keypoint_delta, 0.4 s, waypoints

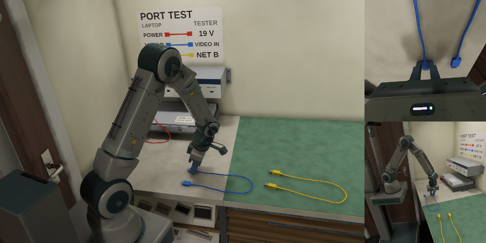R -25 767 965, -28 95 10, -32 0 -95, 20. Camera 781, -5 49 87, 100 9 0

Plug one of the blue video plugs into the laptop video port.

R499480500495499482506499520
